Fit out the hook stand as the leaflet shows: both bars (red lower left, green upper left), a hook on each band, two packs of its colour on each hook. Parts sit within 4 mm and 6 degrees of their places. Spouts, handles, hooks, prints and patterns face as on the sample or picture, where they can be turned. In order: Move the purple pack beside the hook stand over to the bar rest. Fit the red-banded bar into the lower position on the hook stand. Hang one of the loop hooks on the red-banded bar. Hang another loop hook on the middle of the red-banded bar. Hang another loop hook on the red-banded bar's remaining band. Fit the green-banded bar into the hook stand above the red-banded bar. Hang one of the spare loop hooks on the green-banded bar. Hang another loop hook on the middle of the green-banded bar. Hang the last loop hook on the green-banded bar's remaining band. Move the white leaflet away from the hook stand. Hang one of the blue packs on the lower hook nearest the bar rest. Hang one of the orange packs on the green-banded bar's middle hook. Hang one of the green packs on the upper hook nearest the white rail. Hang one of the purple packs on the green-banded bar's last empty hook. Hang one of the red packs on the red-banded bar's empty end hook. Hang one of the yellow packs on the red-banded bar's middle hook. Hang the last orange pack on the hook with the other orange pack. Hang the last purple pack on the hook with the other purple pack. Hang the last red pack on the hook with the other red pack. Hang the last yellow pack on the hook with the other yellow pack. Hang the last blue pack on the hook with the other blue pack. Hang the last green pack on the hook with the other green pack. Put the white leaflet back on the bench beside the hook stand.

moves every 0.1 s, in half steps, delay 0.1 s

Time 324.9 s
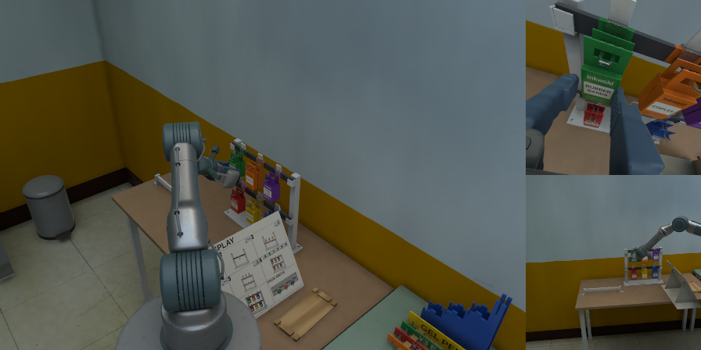C533 R477743623565550557565500424061e447649514

hold
hold
R502496494
R504496493
hold
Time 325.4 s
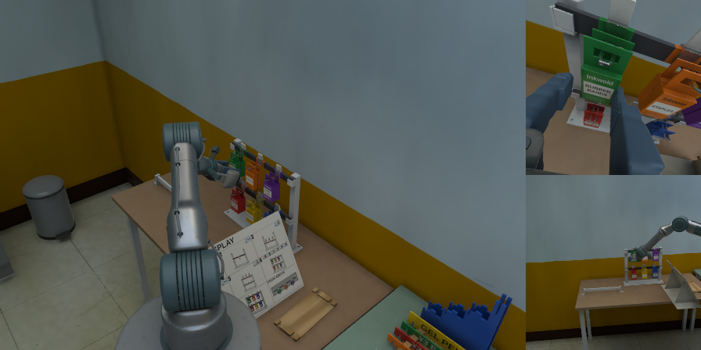C533 R477743623565550557565500424061e447649514

hold
hold
R503498497500500500493
hold
R501496496
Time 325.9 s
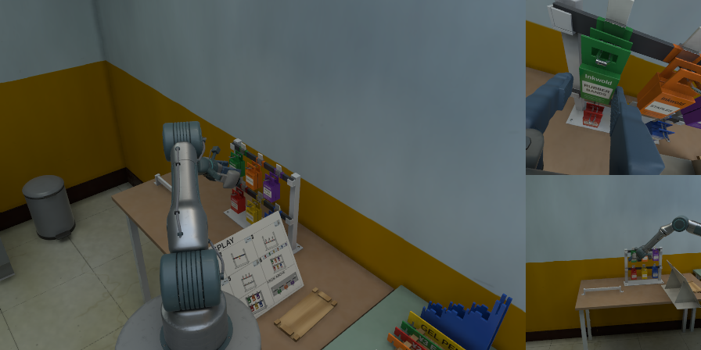C533 R477743623565550557565500424061e447649514

hold
R500496497500500500497
hold
R501496496500500500493
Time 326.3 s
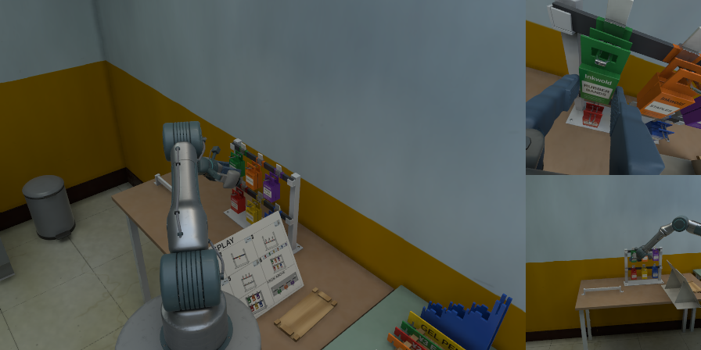C533 R477743623565550557565500424051e447649514

R501496496
hold
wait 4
R501494496
hold
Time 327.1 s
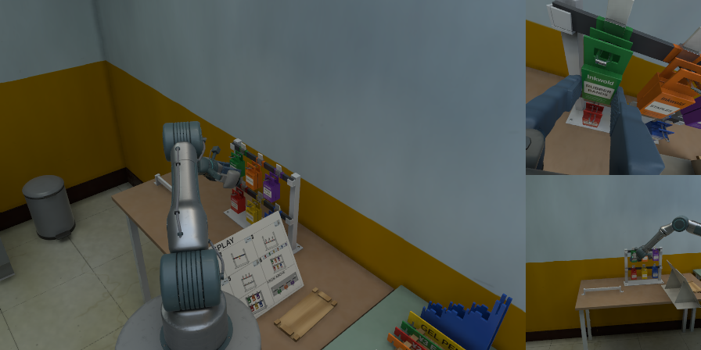C533 R477743623565550557565500424048e447649514

hold
R500496497
hold
hold
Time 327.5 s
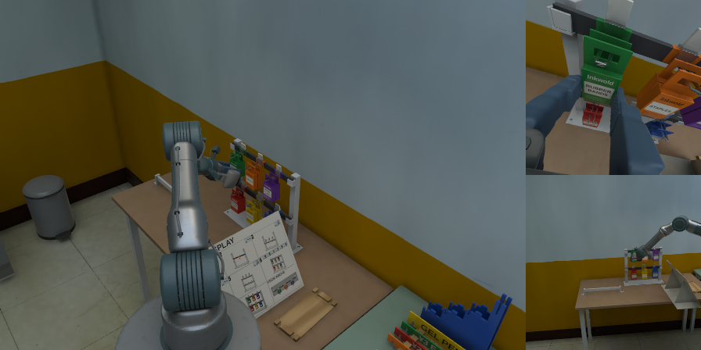C533 R477742623565550557565500424048e447648514

hold
R500496497502502501500
R498494499
R498498499
R500500497
hold
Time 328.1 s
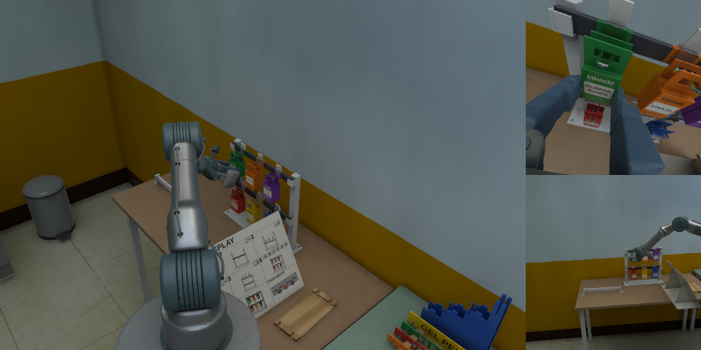C533 R477742623566550556565501424048e447649514

hold
hold
R500498497
hold
hold
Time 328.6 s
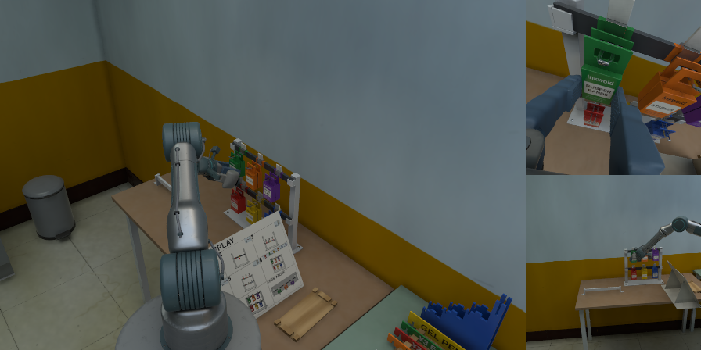C533 R477743623566550556565501424048e447649514

hold
hold
hold
hold
R501498496500500500513
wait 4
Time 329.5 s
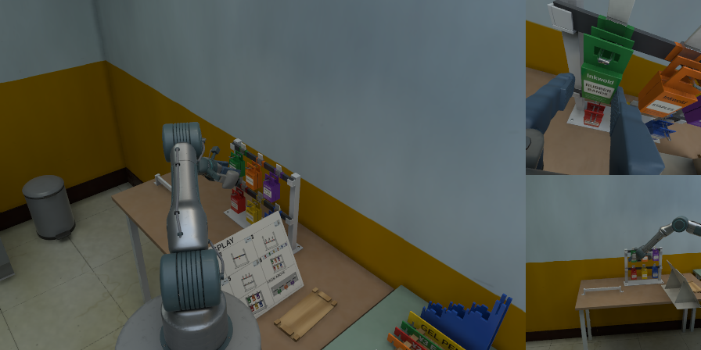C533 R477743623566550556565501424061e447649514

hold
R503496497
R504496495
hold
R502496494
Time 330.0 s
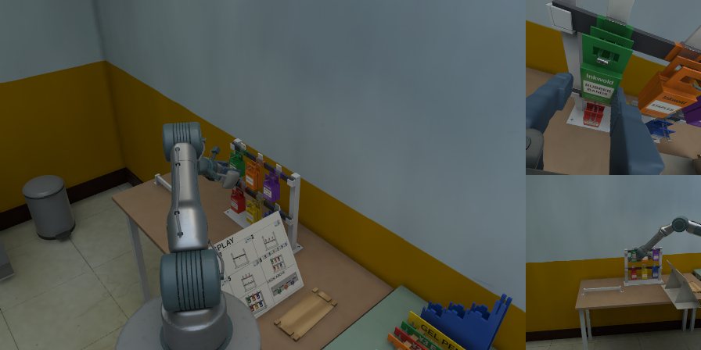C533 R477743623566550556565501424061e447649514

hold
hold
hold
R489488485
R478478474
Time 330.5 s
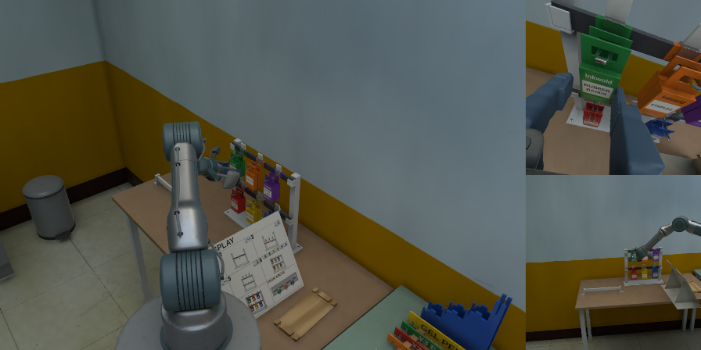C533 R477743623566550556565501424061e447649514

R471468460496504499500
R475470448490510499497
R488474427479518500500
R504480406469524502500
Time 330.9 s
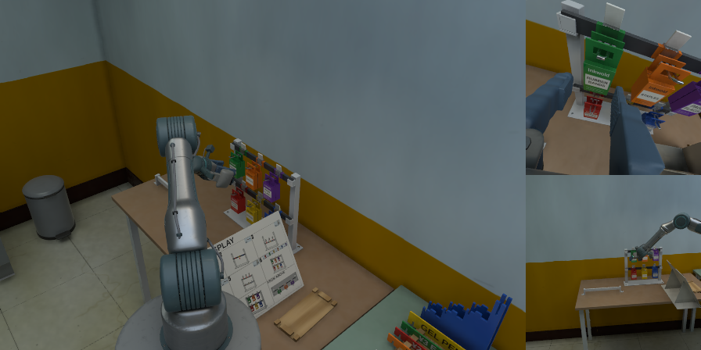C533 R472738615567552553562498422061e443642511

R517484384455532508489
R523486372447536514481
R525488370443534520500
R522490373442530528492
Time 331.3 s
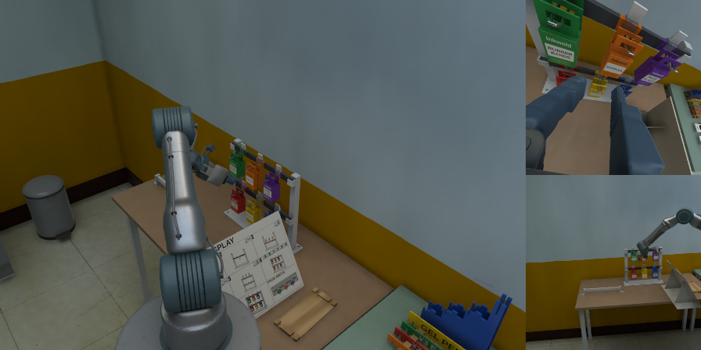C533 R474735594572566522547478414039e444634507

R516492377444528535500
R512492383446526541494
R509490388450522545500
R507490394452520549500
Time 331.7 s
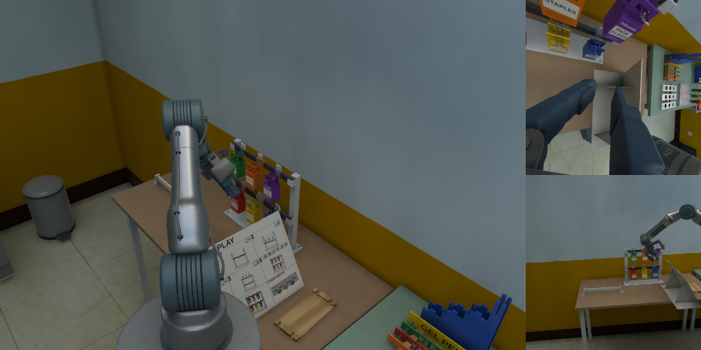C533 R478734569556581481539454420026e452627504

R505492399454518553500
R504494406460518555500
R504500417467516550500
R506508429476514544500
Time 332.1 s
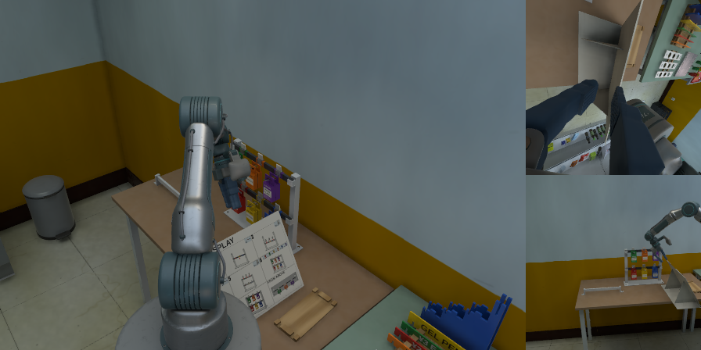C533 R479733549522584450548446431026e464625503

R507516448484510532500
R507518467491506520500
R504510484
hold
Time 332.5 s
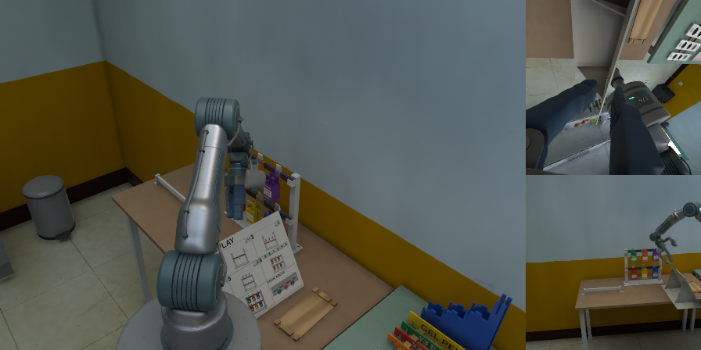C533 R480736538498579439556450434026e473627503

hold
R502498496
hold
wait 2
R506514492
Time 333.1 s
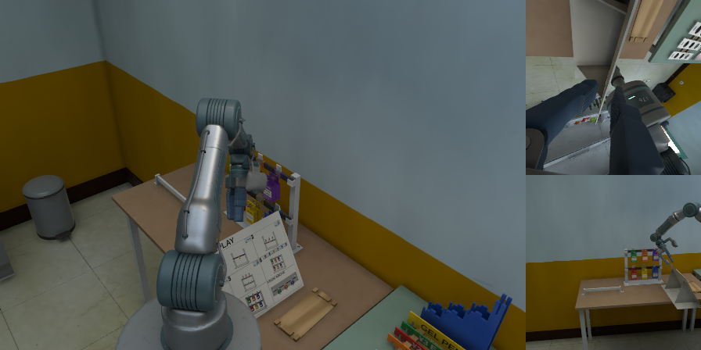C533 R481737538498579438556450434026e473627504

R513530489
R517542484
R518544482
R514540482502500501500
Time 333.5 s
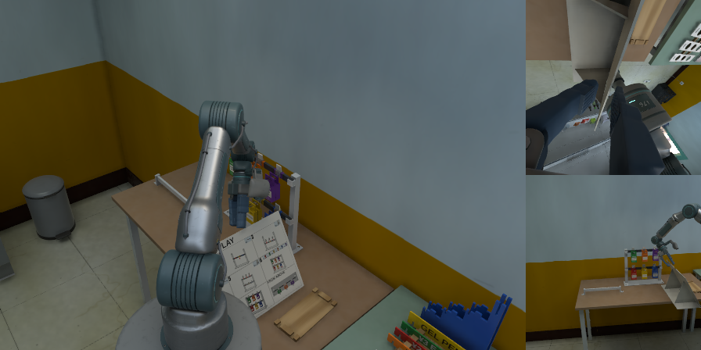C533 R483744536498578438556450434026e475629505

R510532485
R508526488
R508522488
R505512491
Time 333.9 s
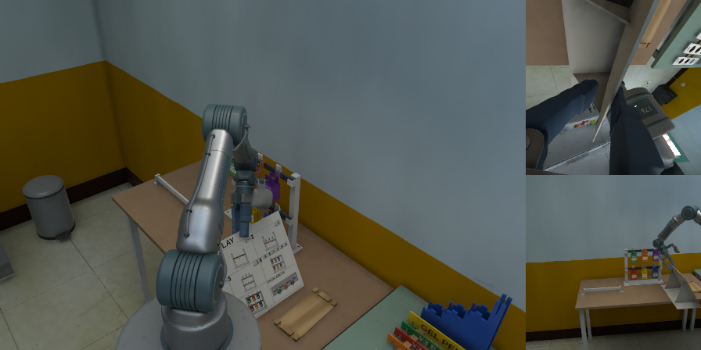C533 R485751534497579438556450434026e477632507

hold
hold
R501498498500500500474
hold
hold
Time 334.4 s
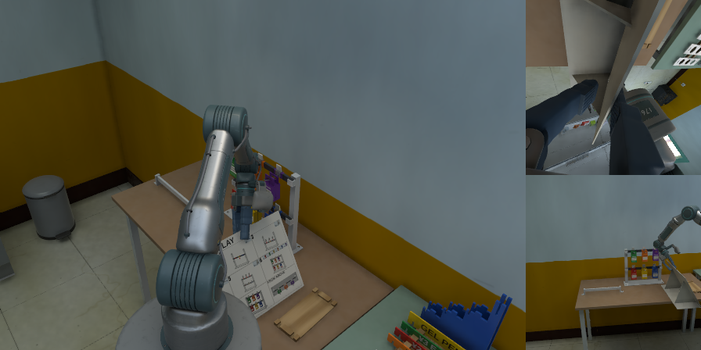C533 R486752533497579438556450434025e477633507

hold
R500496496
hold
hold
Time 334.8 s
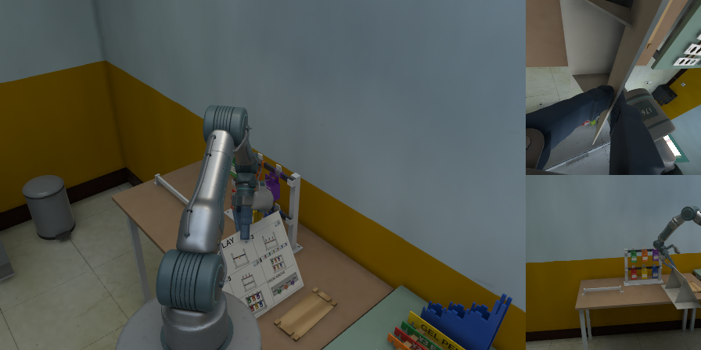C533 R486752533497579438556450434002e477633507

hold
R501482498500502500500
R501466498500506500500
R501456503502520501500
R502458510503536504500
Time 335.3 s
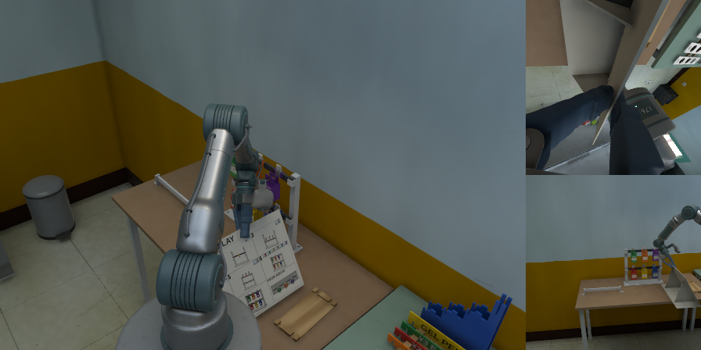C533 R486749533496579439555451433002e477631506

R505466518504552502500
R508476524504560499500
R509482529507562498500
R510488532506562499500
